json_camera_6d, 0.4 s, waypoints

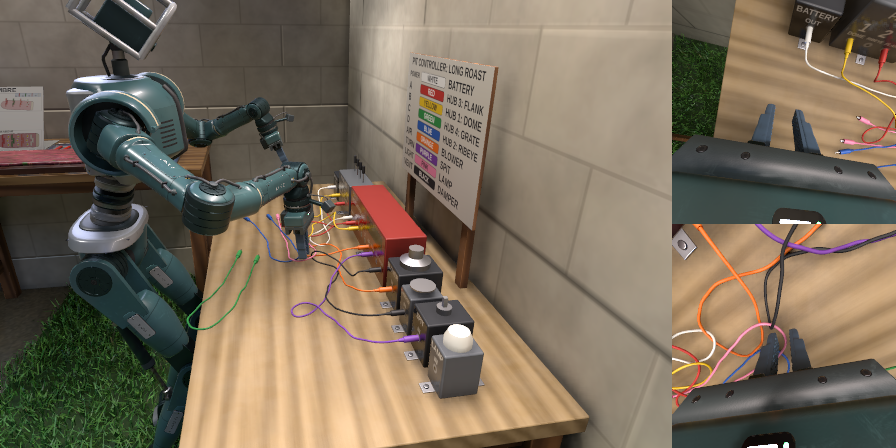R -83 72 1182, 8 92 38, -18 39 -90, 17. L -177 -216 1616, 40 81 42, 17 39 -91, 26. Base. Camera 579, 1 -92 -40
{"right": {"position": [-0.083, 0.072, 1.182], "rotation": [0.979, -0.005, -0.203, -0.185, 0.391, -0.902], "gripper": 0.017}, "left": {"position": [-0.177, -0.216, 1.616], "rotation": [0.902, -0.431, -0.019, 0.167, 0.389, -0.906], "gripper": 0.026}, "base": [0.000, 0.000, 0.000]}

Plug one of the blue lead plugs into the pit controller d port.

{"right": {"position": [-0.084, 0.098, 1.193], "rotation": [0.979, -0.009, -0.205, -0.185, 0.398, -0.899], "gripper": 0.017}, "left": {"position": [-0.177, -0.216, 1.616], "rotation": [0.902, -0.431, -0.019, 0.167, 0.389, -0.906], "gripper": 0.026}, "base": [0.000, 0.000, 0.000]}
